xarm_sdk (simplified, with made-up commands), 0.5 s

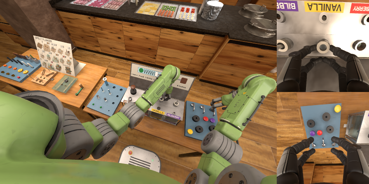R 494 -380 235, 0 0 -100, 4 100 0, 46, tips 18 -31 147, 18 31 146, -18 31 146, -18 -31 146. L 535 -37 159, 0 1 -100, 4 100 1, 28, tips 18 22 146, 18 -21 146, -18 -6 141, -18 7 141. Base. Camera 102 18 836, 52 16 -84, 28 -96 0
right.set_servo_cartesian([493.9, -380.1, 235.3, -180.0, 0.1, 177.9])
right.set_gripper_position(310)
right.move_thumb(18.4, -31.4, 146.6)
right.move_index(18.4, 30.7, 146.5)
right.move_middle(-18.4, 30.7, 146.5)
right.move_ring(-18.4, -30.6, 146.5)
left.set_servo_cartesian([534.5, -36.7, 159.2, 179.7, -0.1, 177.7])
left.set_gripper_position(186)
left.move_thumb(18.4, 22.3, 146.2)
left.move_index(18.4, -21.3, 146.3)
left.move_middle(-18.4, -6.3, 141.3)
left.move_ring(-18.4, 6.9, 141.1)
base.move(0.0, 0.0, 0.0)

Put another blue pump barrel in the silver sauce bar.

right.set_servo_cartesian([494.0, -379.9, 235.4, -179.9, 0.1, 177.9])
right.set_gripper_position(312)
right.move_thumb(18.4, -31.2, 146.6)
right.move_index(18.4, 31.4, 146.5)
right.move_middle(-18.4, 31.4, 146.5)
right.move_ring(-18.4, -31.4, 146.5)
left.set_servo_cartesian([534.2, -37.2, 156.9, 179.8, -0.1, 177.7])
left.set_gripper_position(85)
left.move_thumb(18.5, 8.6, 141.4)
left.move_index(20.4, -1.3, 139.3)
left.move_middle(-18.4, -4.3, 140.1)
left.move_ring(-18.4, 5.1, 139.9)
base.move(0.1, 0.0, 0.0)
